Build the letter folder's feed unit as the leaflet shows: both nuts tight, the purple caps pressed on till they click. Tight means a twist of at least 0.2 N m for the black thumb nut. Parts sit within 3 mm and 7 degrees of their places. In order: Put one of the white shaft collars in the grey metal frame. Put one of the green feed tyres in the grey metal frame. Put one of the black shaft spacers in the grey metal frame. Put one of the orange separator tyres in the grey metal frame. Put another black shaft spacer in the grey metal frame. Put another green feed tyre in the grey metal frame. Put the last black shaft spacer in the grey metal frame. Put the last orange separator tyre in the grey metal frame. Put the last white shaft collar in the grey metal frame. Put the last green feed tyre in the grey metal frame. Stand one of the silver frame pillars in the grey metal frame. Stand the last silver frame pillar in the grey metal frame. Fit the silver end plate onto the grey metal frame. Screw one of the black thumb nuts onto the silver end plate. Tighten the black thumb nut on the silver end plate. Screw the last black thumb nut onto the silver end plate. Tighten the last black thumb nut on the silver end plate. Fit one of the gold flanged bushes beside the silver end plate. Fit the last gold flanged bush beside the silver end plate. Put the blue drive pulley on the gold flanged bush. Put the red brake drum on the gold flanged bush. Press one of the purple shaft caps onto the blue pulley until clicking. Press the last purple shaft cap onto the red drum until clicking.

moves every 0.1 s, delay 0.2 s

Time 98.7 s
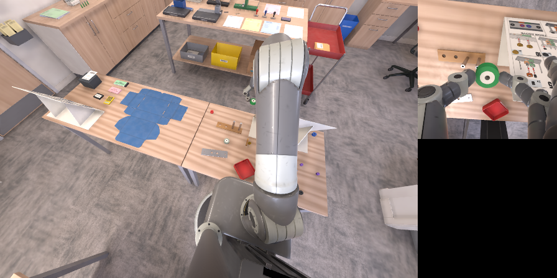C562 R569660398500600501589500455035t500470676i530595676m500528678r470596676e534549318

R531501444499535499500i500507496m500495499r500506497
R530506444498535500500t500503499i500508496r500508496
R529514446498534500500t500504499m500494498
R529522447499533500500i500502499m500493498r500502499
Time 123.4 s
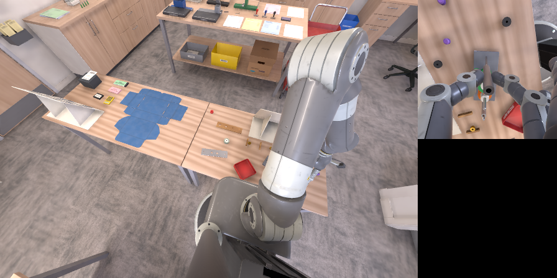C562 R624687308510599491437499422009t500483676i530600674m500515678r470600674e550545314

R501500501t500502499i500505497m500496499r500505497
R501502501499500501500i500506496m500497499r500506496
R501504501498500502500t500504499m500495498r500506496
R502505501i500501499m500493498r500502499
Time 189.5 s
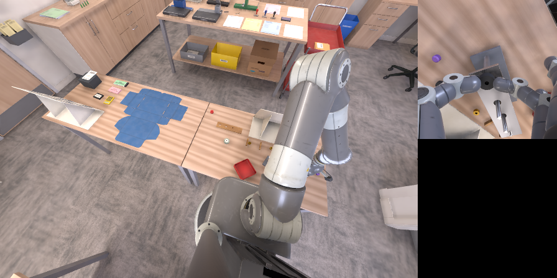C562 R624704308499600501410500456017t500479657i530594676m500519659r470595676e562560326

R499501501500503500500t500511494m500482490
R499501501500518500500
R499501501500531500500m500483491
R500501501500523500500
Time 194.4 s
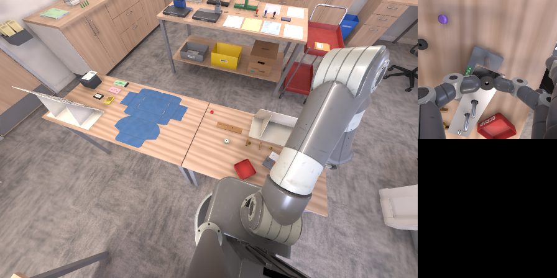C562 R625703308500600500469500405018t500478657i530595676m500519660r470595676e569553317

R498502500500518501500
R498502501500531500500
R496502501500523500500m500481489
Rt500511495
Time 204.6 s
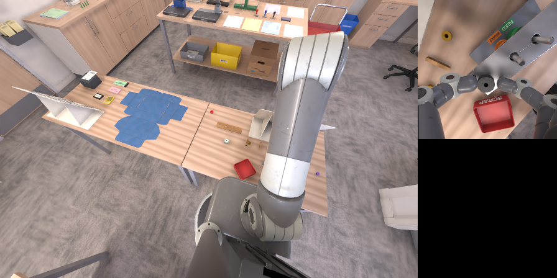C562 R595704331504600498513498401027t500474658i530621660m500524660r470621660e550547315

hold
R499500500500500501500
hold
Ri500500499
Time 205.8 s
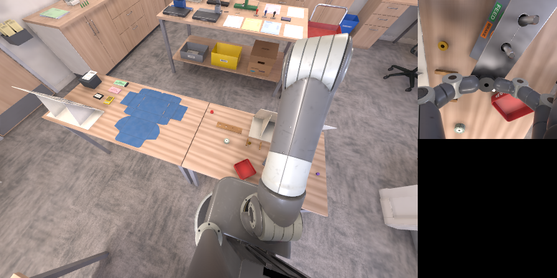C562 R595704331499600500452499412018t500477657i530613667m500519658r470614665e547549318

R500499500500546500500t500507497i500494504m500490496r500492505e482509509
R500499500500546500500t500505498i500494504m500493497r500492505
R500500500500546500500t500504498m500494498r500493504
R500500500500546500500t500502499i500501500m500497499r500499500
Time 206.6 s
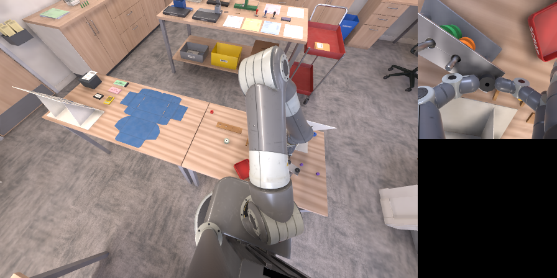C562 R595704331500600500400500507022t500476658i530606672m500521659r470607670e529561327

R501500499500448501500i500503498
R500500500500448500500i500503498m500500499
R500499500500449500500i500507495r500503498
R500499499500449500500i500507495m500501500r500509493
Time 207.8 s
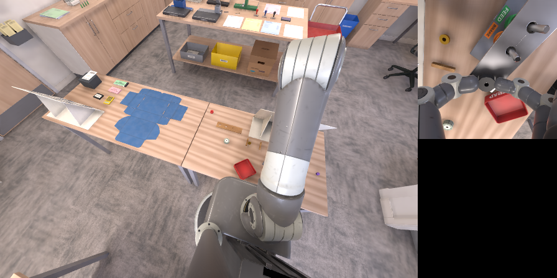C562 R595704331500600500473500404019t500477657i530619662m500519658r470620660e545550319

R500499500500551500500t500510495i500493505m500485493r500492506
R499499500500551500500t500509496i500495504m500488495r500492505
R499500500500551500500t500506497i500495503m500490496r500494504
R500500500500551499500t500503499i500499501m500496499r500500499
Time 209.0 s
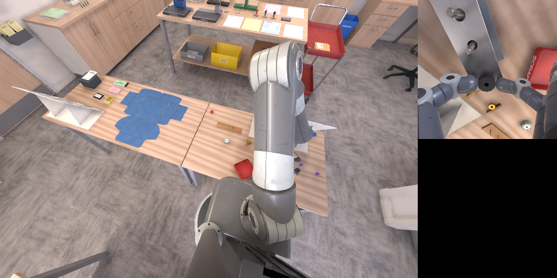C562 R595704331500600500423500436024t500474657i530607671m500522658r470614666e537555324

R501499499500449500500
R500500500500449500500i500503498
R500500500500452500500t500502501i500516487m500499502r500511491
R500500500500485500500t500503500i500518486m500497500r500510492
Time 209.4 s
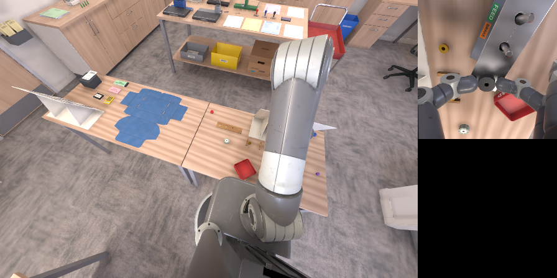C562 R595704331500600500492500400025t500474657i530606672m500522658r470614666e547549318

R500500499500527500500t500508497i500512490m500489495r500503498
R499500500500548500500t500514494i500503498m500480489r500493506e482509510
R499500500500552500500t500513493i500496503r500492506
R500499500500551500500t500513494i500494504m500483491r500492506
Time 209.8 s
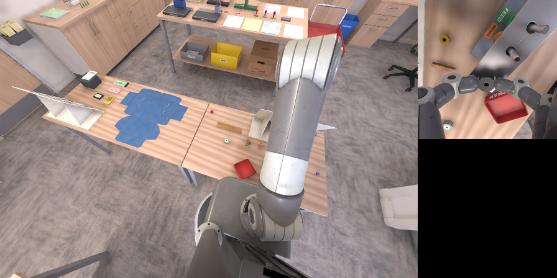C562 R595704331500600500473500404019t500477657i530617664m500519658r470620662e545550319

R499499500500551500500t500511495i500494504m500485493r500494504
R499499500500551500500t500509497i500492505m500488495r500498502
R500500500500551500500t500507497i500493504m500491496
R500500500500551500500t500503498i500499501m500496498
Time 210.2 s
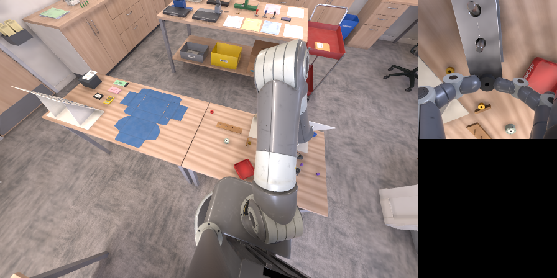C562 R595704331499600500412500452018t500478657i530610669m500519659r470607671e534557325

R499500501500548500500t500499500i500505497m500500499
R499500500500515500500t500498500m500501500r500499500
R500500500500474500500t500498500m500502500r500499501
R500500499500453500500r500498502
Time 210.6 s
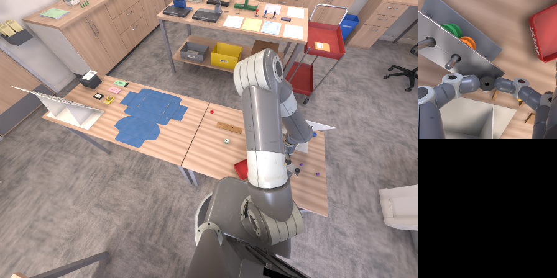C562 R595704331500600500400500507022t500476658i530610668m500521659r470608670e527563328

R501500500500448500500e524481488
R500500500500448500500m500500499r500501499
R500500499500449500500t500500499
R501499499500449500500i500504497m500501500r500508495
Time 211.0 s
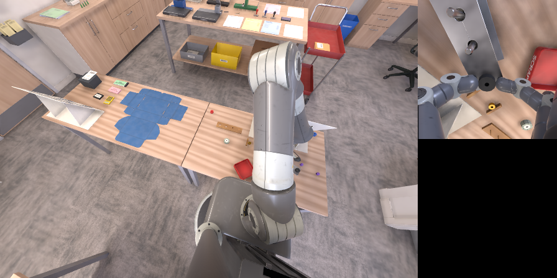C562 R595704331499600500423499436024t500475657i530611668m500522659r470607671e537555324

R501499500500449500500r500506496
R500500500500449500500t500500501
R500500500500452500500t500502501i500511491m500499501r500510492
R500500500500485500500t500503500i500509493m500497500r500510492
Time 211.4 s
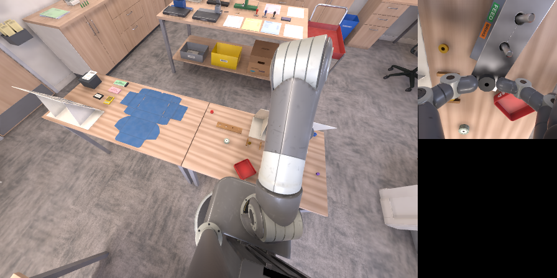C562 R595704331500600500492500400025t500474657i530615665m500523659r470614666e546549319

R500500500500527500500t500508497i500501499m500488495r500505496
R499500500500547500500t500513493i500495504m500480489r500497502
R499500500500552500500t500513493i500492506m500481490r500492506
R500499500501552500500t500513494i500494504m500482491r500492506
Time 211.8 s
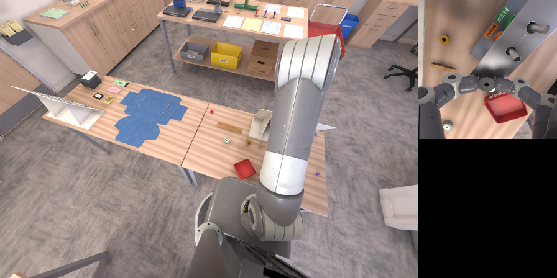C562 R595704331500600499473499404019t500477657i530617664m500519658r470620661e544551320

R500499500500551500500t500511495i500496503m500485493r500492506
R499499500500551500500t500509496i500499501m500487494r500492505e480513510
R499499500500551500500t500507497m500491496r500494504
R500500500500551500500t500503499m500496499r500501500
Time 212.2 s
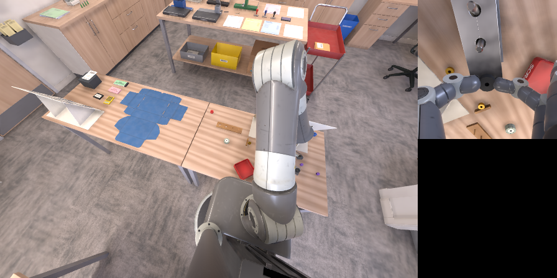C562 R595704331499600500408499462018t500478657i530608670m500519659r470608670e534557325

R500500501500549499500t500499500m500500499r500506496
R499500501500533499500t500498500i500499500m500501500
R500500500500513500500t500497499m500502499
Rr500501499
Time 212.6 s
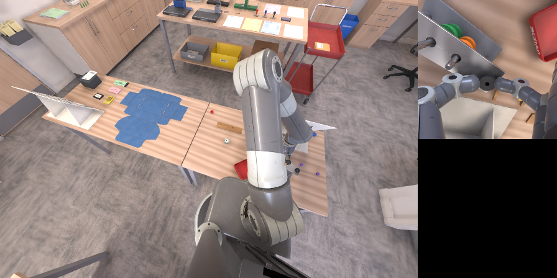C562 R595704331500600501402500520022t500475658i530607671m500521659r470613667e526564329

Ri500498502
R499500500500498500500
R500500500500481500500i500500501r500502499
R501500499500461500500t500500501i500510493m500501501r500506496
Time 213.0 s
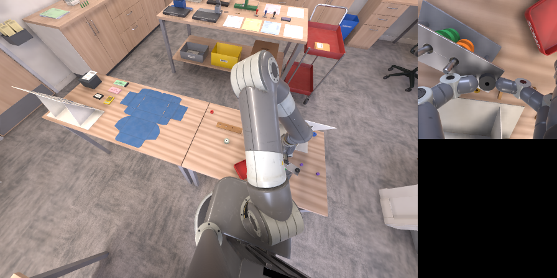C562 R595704331500600500402500520025t500474657i530606671m500522658r470613666e526564329

R501500499500451500500
R500500499500449500500i500510492r500505496
R500499500500449500500i500506495
R501499500500449500500e524483487
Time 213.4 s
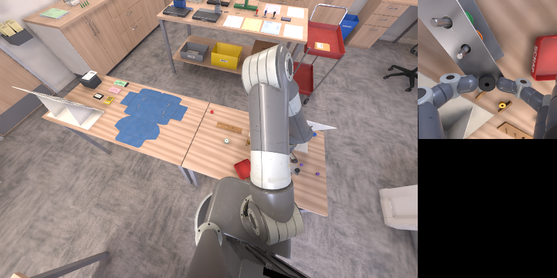C562 R595704331500600500412500453026t500474658i530615665m500523659r470619662e534557325

R501500500500449500500i500505496r500502498
R501500500500449500500m500501501r500503497
R500500500500449500500i500505496r500503497
R500499500500452500500t500503500i500508493m500498501r500505496
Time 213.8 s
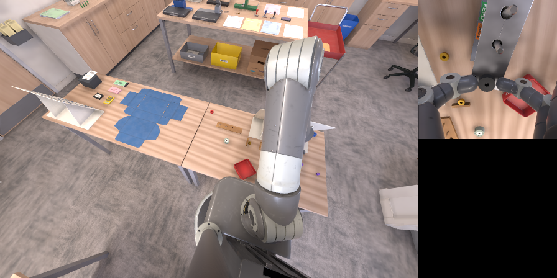C562 R595704331500600500482500402026t500474658i530618663m500523660r470620661e544551320

R500499499500485500500t500503499i500506495m500496498r500504496
R500500499500527501500t500508497i500501499m500487494r500500499
R498501500500548501500t500513493i500494505m500481489r500494505
R499500501500552500500t500512494i500492507m500484492r500492506
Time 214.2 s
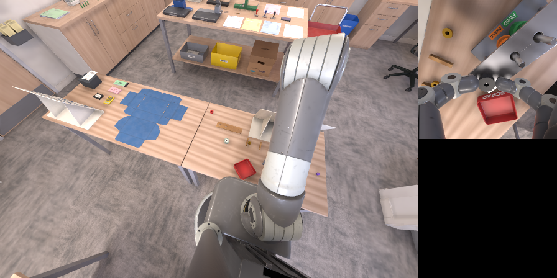C562 R595704331499600500483500401019t500477657i530622659m500519658r470621659e547549319

R500500500500552500500t500511495i500492506r500492506
R500500500500551500500t500510496i500492506m500486494r500492506
R500500500500551500500t500508496i500494505m500488495r500492505
R500500500500551500500t500506497i500499501m500490496r500494504e478515510
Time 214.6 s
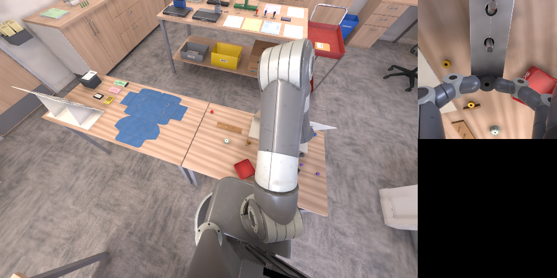C562 R595704331499600500423500436018t500478657i530611668m500519658r470613666e536556324

R499500501499551500500t500503499i500502499m500495498r500500499
R499500501499548500500t500499500i500503498m500500499r500505497
R500500501500515500500t500498500m500501500
R500500500500474500500t500498499m500502499
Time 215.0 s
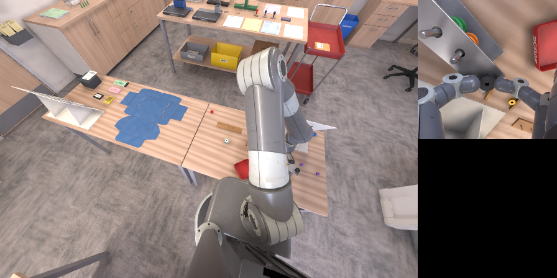C562 R595704331499600500400499508020t500477657i530610669m500520659r470610668e527563329

R501500499500453500500m500501500e521481490
R500500499500448500500
R500500500500448500500
R501500499500449500500
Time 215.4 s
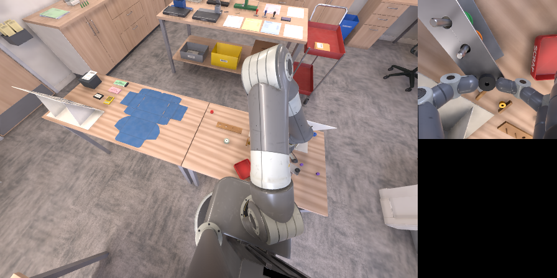C562 R595704331499600500417499444024t500475657i530612668m500522659r470613666e534557325

R501500499500449500500
R501499500500449500500
R500499500500449500500
R500500500500452500500t500503501i500509493m500499501r500511491
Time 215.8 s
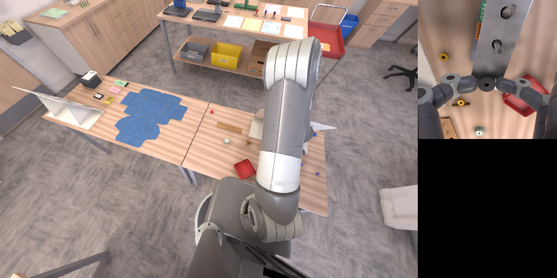C562 R595704331500600500482500402024t500475657i530612668m500522659r470613666e543551320

R500500500500485500500t500505499i500512490m500495498r500509493
R500500500500527500500t500510496i500507494m500486493r500501499
R499500500500548500500t500514493i500498501m500479488r500492506
R499500500500552500500t500512494i500494505m500482491
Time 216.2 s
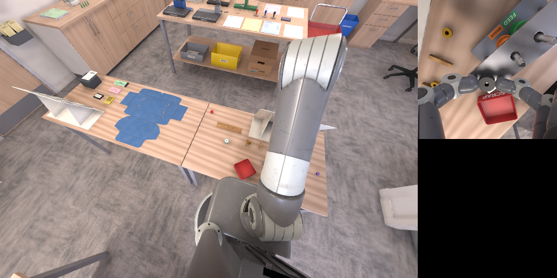C562 R595704331500600499493499400020t500477657i530619662m500520658r470621660e545550319

R499500500500551500500t500511495i500495504m500483492r500492506
R499499500500551500500t500510496i500497502m500486494r500492505e480512510
R499500500500551500500t500508497i500497502m500488495r500492505
R500500500500551500500t500507497m500490496r500494504
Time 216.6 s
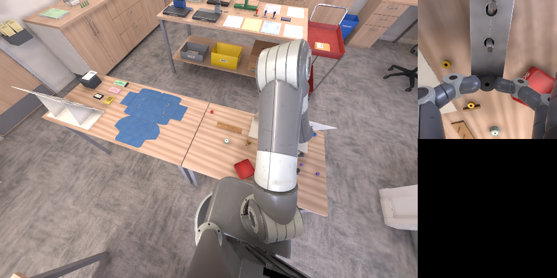C562 R595704331499600500417499444018t500478657i530610669m500519659r470609669e536556324

R499500501500551500500t500503499i500501500m500495498r500501500
R499500501500548499500t500499500i500502499m500500499r500505497
R500500501500515500500t500498500m500501500
R500501500500474500500t500498499m500502499
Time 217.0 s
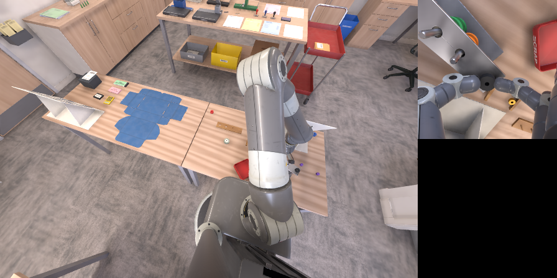C562 R595704331500600500400500508020t500477657i530611668m500520659r470608670e526563329

R501500499500453500500
R500500499500448500500
R500500500500448500500
R501500500500449500500
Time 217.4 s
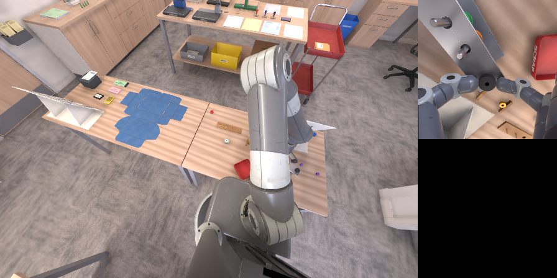C562 R595704331499600500417500444024t500475657i530611668m500522658r470611668e533558326

R501499499500449500500e525484487
R500499499500449500500
R500500500500449500500
R501500500500452500500t500501501i500510492m500500502r500514489
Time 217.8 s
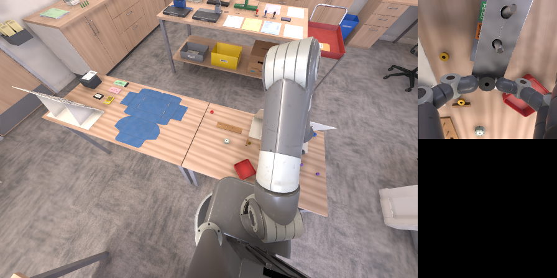C562 R595704331500600500482500402025t500475657i530611668m500522658r470611668e543551321

R501500500500485500500t500502501i500513489m500500501
R500500500500527500500t500507498i500508493m500492497r500506495
R498500500500547500500t500512495i500498501m500483492r500494505
R499500500500552500500t500514493i500492506m500480489
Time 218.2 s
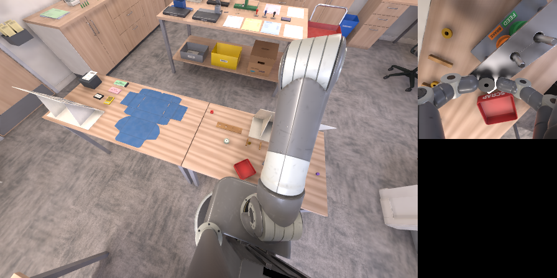C562 R595704331500600500492500400022t500476657i530621660m500521659r470622659e545550319

R499500500500552500500t500511494i500492506m500484491r500492506
R499500500500551500500t500511495i500492506m500485493r500492506
R499499500500551500500t500510496i500492505m500487494r500492505
R499500500500551500500t500508497i500494504m500490496r500494504e480514508
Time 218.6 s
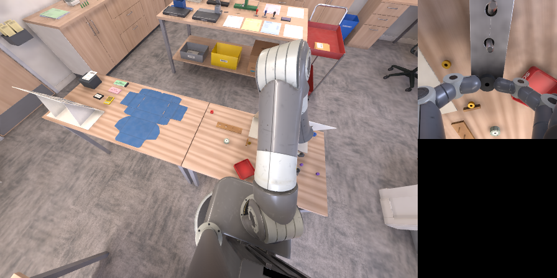C562 R595704331499600500423499436018t500478657i530613666m500519658r470613667e535557325

R499500501500551500500t500503498i500501500m500495498r500500499
R499500501500548500500t500499500i500505497m500500499r500505497
R500500501500515499500t500498499m500501499
R500500500500473499500t500498499m500502499
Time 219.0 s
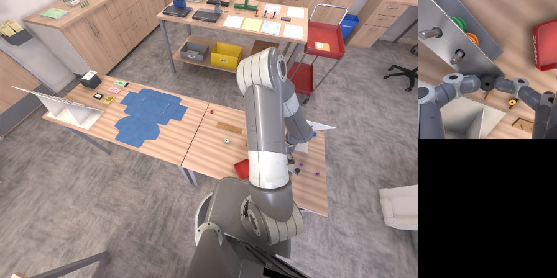C562 R595704331499600500400499509020t500477657i530611668m500520659r470610668e527563329

R500500499500452500500i500501499m500501500
R501500499500448500500
R500500500500448500500
R500500500499449500500
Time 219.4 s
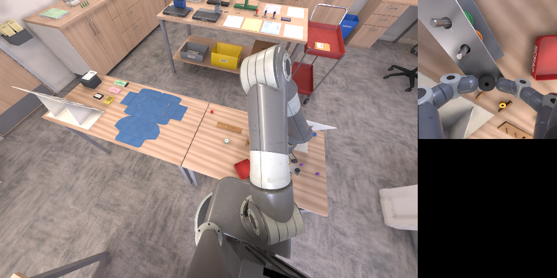C562 R595704331500600501417500444024t500475657i530613666m500522658r470613667e533558326

R501499500500449500500
R501499500500449500500
R501500499500449500500
R500500500500451500500t500501500
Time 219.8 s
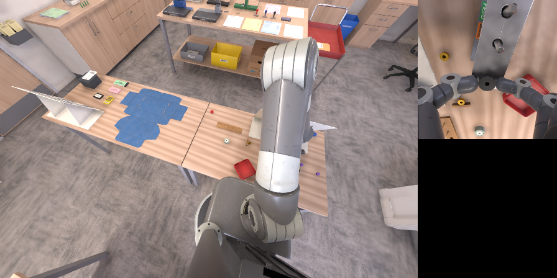C562 R595704331500600500472500404024t500475657i530613666m500522659r470613667e542552321

R500500500500467500500
hold
hold
hold
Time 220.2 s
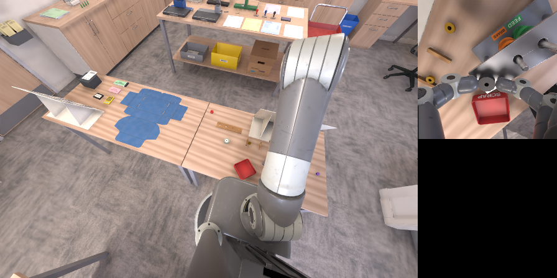C562 R595704331500600500522500402024t500475657i530613666m500522659r470613667e548548317

hold
R500500500500522500500t500503500i500511492m500497500r500511491e494503504
R499500500500544500500t500508498i500505497m500489496r500505496
R499500500500551500500t500510496i500495504m500485493r500497502
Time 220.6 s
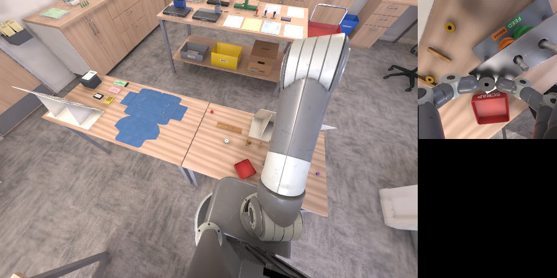C562 R595704331500600500508500400023t500475657i530616664m500522659r470615665e547549318

R500500500500551500500t500509496i500492506m500486493r500492506
R500500500500551500500t500511496i500493505m500485493r500492506
R499500500500551500500i500494504r500492505
R499500500500551500500t500510496i500492505r500492505
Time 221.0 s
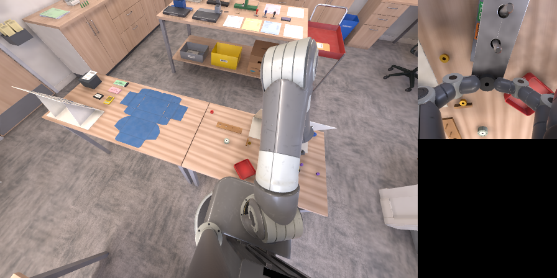C562 R595704331499600500434500425018t500478657i530612667m500519658r470612667e538555324

R499500500500551500500t500507497i500495503m500490496r500496503
R499500501500551500500t500502499i500501499m500496499r500502499
R500500501500543500500t500499500i500506497m500500499r500505497
R500500501500507500500t500498500m500502500
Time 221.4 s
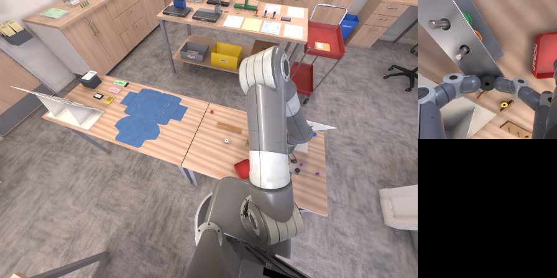C562 R595704331499600501400499503019t500477657i530607670m500520659r470607670e528563328

R500500500500468500500t500498499m500502499
R500500499500450500500
R500500499500448500500e523481489
R500500500500449500500
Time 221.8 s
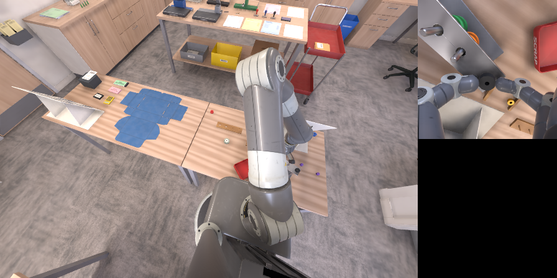C562 R595704331499600501405500468024t500475657i530612667m500522659r470610668e530560327

R501500500500449500500
R501500500500449500500
R500500500500449500500
R500500499500449500500
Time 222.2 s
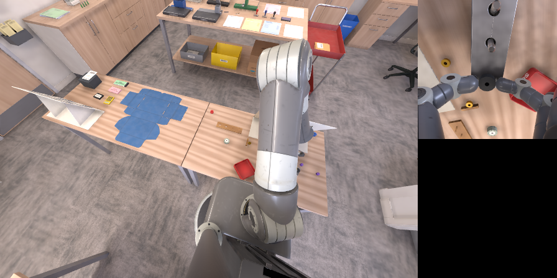C562 R595704331499600500466500406025t500475657i530612667m500522658r470611668e541553322

R501499499500456500500t500503502i500513489m500498502r500514488
R501499500500493500500t500504500i500512490m500497500r500513490
R499500500500533500500t500510496i500504497m500487494r500505496
R498500500500550500500t500515492i500492506m500479488r500492506
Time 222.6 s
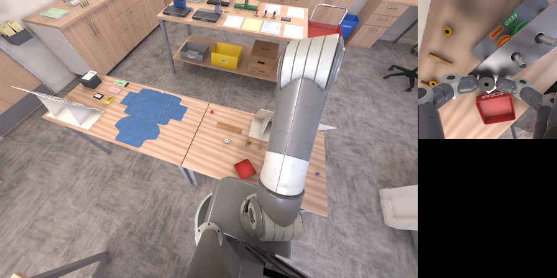C562 R595704331500600500507500400022t500476658i530621660m500521660r470620661e546550319

R499500500500552500500t500513493i500492506m500483490r500492506e480512511
R500500500500551500500t500512495i500492506m500484492r500492506
R499500500500551500500t500510496i500492505m500486494r500492505
R499500500500551500500t500508496i500492505m500489495r500492505
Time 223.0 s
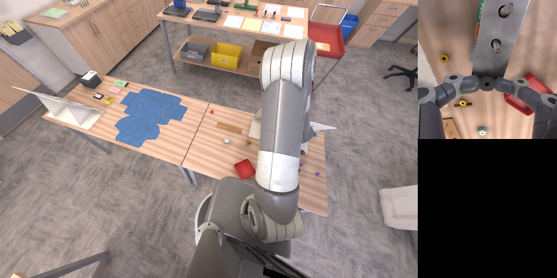C562 R595704331499600500427499431018t500478657i530613667m500519658r470612667e537555324

R499500500500551500500t500506498i500495503m500492497r500495503
R499500501500551499500t500502499i500502499m500497499r500502499
R499500501500544499500t500499500i500506497m500500499r500505497
R500500501500507500500t500498499i500505497m500501499r500505497
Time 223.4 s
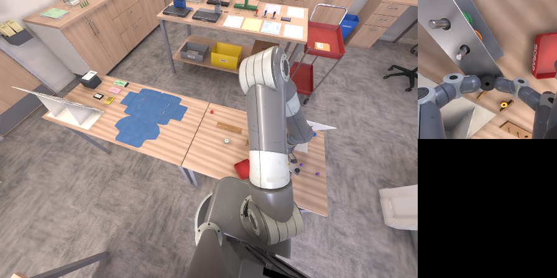C562 R595704331500600500400500494019t500478657i530607670m500520659r470607670e527563329

R500501500500468501500t500498499m500502499
R501500499500451500500
R500500499500448500500m500501500
R500500500500448500500e524482488
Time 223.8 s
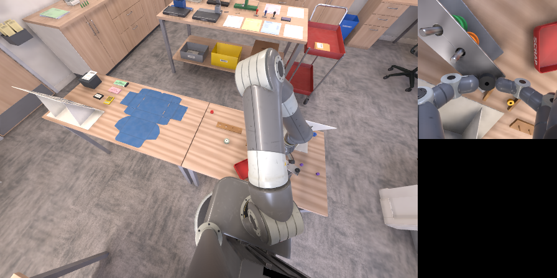C562 R595704331500600500405500468025t500475657i530612667m500523658r470612667e530560327

R501500500500449500500
R501499499500449500500
R500499500500449500500i500503498r500503498
R500500500500449500500t500500501
